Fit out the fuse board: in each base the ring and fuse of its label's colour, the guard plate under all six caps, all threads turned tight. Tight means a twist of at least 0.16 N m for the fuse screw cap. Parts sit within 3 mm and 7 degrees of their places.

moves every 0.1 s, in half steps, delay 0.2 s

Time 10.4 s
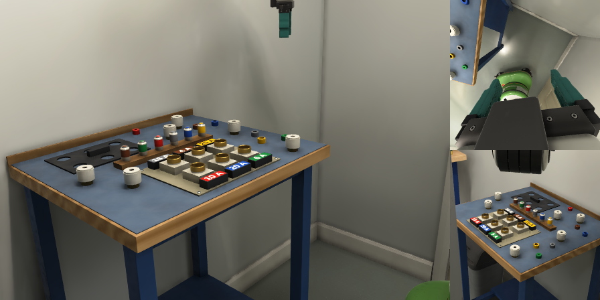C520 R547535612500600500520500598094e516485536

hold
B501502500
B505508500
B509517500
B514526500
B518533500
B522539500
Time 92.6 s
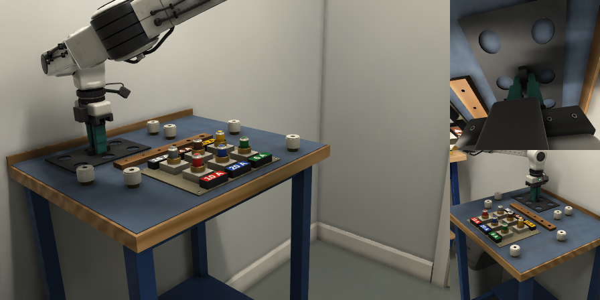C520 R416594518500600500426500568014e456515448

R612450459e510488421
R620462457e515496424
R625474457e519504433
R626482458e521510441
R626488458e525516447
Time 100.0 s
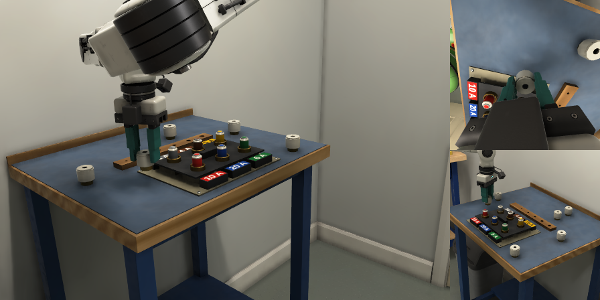C520 R458582467500600500405500530036e481512389

R585472515499492497500e503510504
R571492512500492500500
R551510508500492500500
R527516506
R510514503
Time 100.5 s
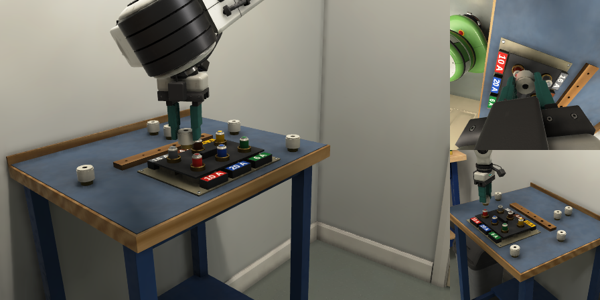C520 R480574471499600500402499522036e484515389

hold
hold
hold
R500514500500490500500
R501528498500484500500
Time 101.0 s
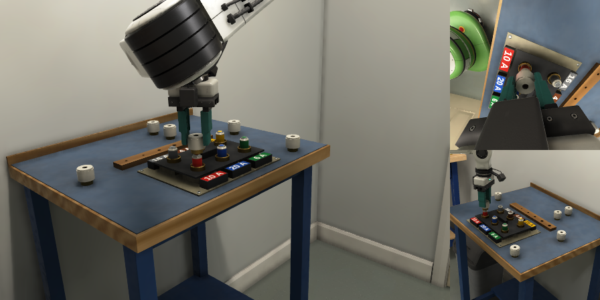C520 R482577472500600500402500521036e484517389

R501532498500488500500
R500526500
R500518500
R500510500500508500500e512518500
R500504500500544500500
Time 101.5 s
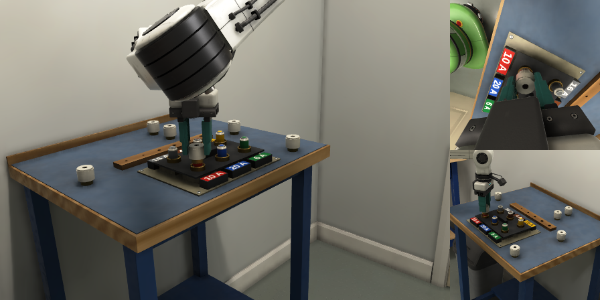C520 R482583471500600500401500513036e487521389

R500502500500586500500
R500502500500612500500
R500502500500620500500
R500502500500622500500e447428516
R500502500499622502500
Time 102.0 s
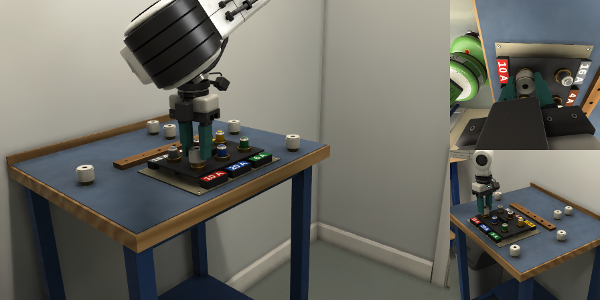C520 R482584471500600500421500561036e482515389

R500502500499622502500e449426526
R500502500499622502500
R500502500500618500500e456432537
R500502500500614500500e473458524
R501502498500612500500e484474516
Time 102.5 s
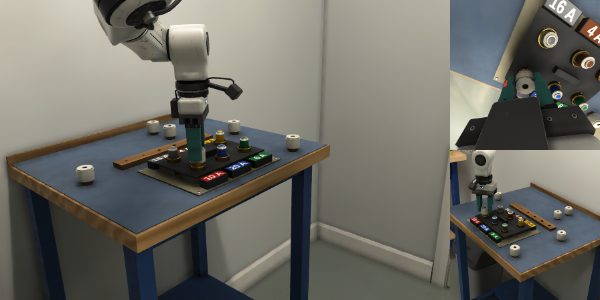C520 R482584472500600500519500598035e469496395

R501502498502610501500e495488504
R501502498500610500500e501502498
R500502500500612500500e505510491
R500502500500612500500e505510496
R500500500500610500500e501502498
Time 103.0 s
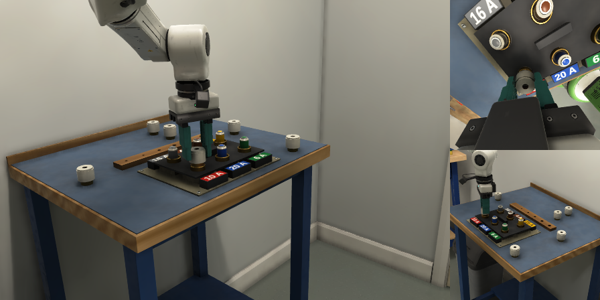C520 R482584472500600500594500535035e465490399

R500500500500610500500e499500502
R498500499500612500500e501502498
R498500499502612501500e501498503
R498500499502610501500e498492503
R498500499500610500500e499498502
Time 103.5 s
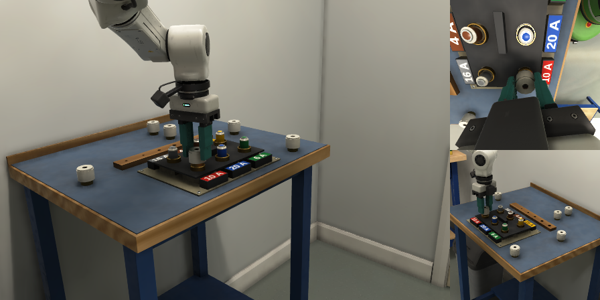C520 R482584472500600500579500438035e466490399

R498500499499610502500e502506497
R498500499502612501500e506508497
R498500499502612501500e504502497
R498500499502610501500e499494502
R500500500502610501500e499496502
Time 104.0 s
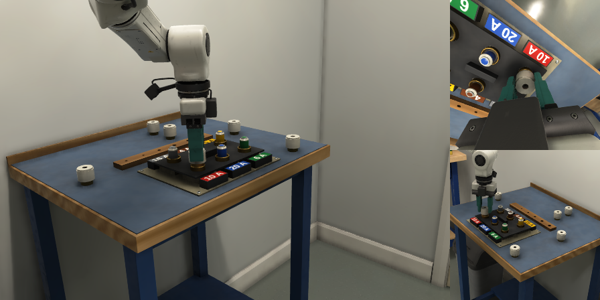C520 R483585471501600500489500401035e466490399

R500500500502612501500e503502499
R500500500502604501510e501498498
R500500500500566500508
hold
R500500500500504500500
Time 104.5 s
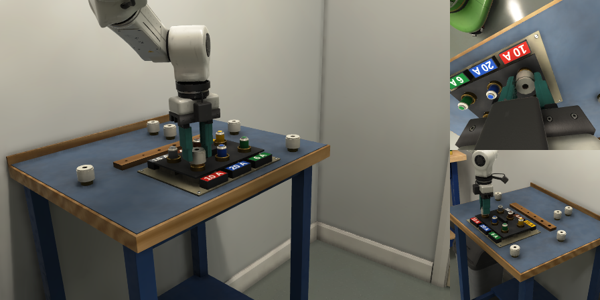C520 R482585471500600500411500455035e465490399

R500498500500492500500
R500498500500450500500
R500500500500404500500
R500500500502382501500e547572460
R500500500500378500500
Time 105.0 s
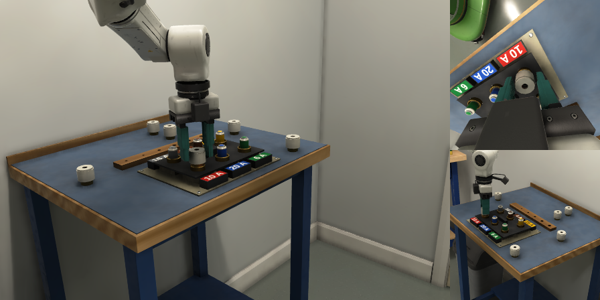C520 R482585471500600499418500443043e468494397

R502500501500378500500
R500500500500378500500
R500500500500378500500e555576483
R500500500500378500500
R502500501499378502500
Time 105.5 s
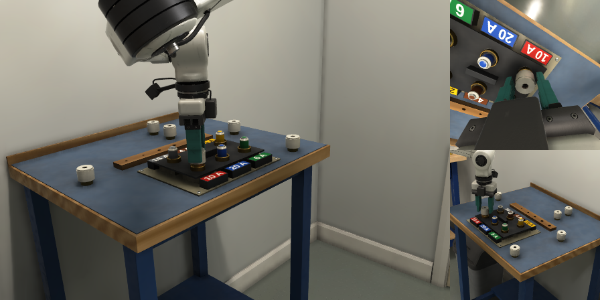C520 R482585471500600500503500400043e478509390

R500498500498378499500e562578505
R500500500498378499500
R500500500500378500500
R502500501499378502500
R500500500500378500500e569576532
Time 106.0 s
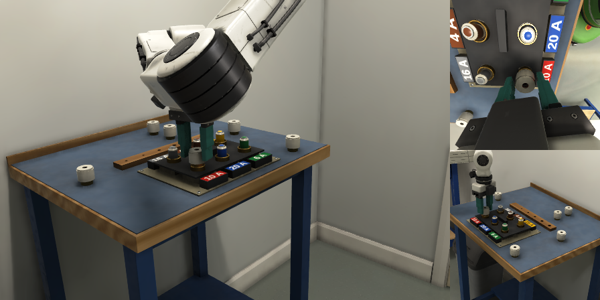C520 R482585471501600500592499460043e495530389

R499500502500378500500
R500500500500378500500
R500500500498378499500
R500500500498378499500e545542539
R500500500500378500500e518516517
